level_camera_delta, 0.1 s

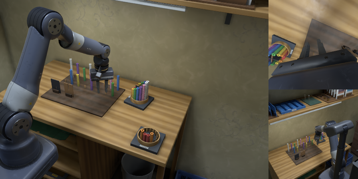R -131 707 1050, 0 100 0, -97 0 -25, 28. Base. Camera 831, 3 55 83, 100 -5 0

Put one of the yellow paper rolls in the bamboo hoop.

R466498541500511501500 B500500500
